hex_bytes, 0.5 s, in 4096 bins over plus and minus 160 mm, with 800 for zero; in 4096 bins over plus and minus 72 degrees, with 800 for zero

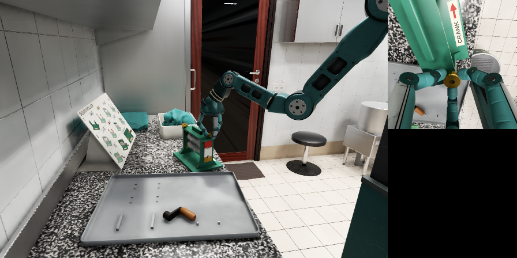R 75 355 942, -1 100 0, 96 1 -28, 23, tips 0 -20 151, 16 9 151, -18 10 151. Base. Camera 1358, 0 33 94, 100 -1 0

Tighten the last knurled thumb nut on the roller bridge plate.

800800800800800800B0A80074884F8DE87D87673287C876800800800
